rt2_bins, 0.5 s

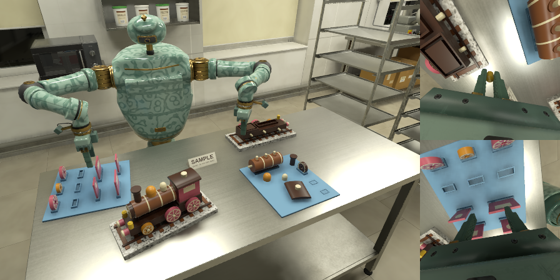R 499 -285 119, 0 0 -100, -100 -2 0, 63. L 441 363 119, 0 0 -100, 87 -50 0, 15. Base. Camera 1442 -23 719, -83 19 -52, 23 97 -1

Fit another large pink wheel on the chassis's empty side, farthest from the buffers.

0 139 115 125 128 128 128 104 128 128 128 128 128 128 230 128 128 128
